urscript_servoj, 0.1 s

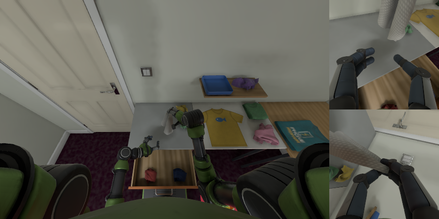R joints -19 -4 136 -2 -105 -32, 502 -38 1149, 70 56 -44, 15 49 86, 0, tips 0 2 142, 12 0 146, -12 -3 144. L joints 2 -32 118 64 -76 26, 375 76 956, 71 -40 -57, -48 -87 1, 43, tips 0 30 145, 12 -29 147, -12 -29 147. Torso joints 743. Base. Head 0 55. Camera 104 0 1738, 57 0 -82, 0 -100 0
servoj([-0.3234, -0.0771, 2.3774, -0.0310, -1.8243, -0.5526]) # right
rq_move(255) # right
set_thumb([0.000, 0.002, 0.142]) # right
set_index([0.012, 0.000, 0.146]) # right
set_middle([-0.012, -0.003, 0.144]) # right
servoj([0.0340, -0.5655, 2.0597, 1.1247, -1.3288, 0.4586]) # left
rq_move(169) # left
set_thumb([0.000, 0.030, 0.145]) # left
set_index([0.012, -0.029, 0.147]) # left
set_middle([-0.012, -0.029, 0.147]) # left
set_torso([0.743])
set_base([0.000, 0.000, 0.0000])
set_head([-0.0015, 0.9593])

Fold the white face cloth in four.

servoj([-0.3371, -0.0664, 2.3757, -0.0680, -1.8374, -0.5803]) # right
set_thumb([0.000, 0.025, 0.126]) # right
set_index([0.012, -0.022, 0.132]) # right
set_middle([-0.012, -0.021, 0.132]) # right
set_thumb([0.000, 0.031, 0.145]) # left
set_base([0.000, 0.000, 0.0001])
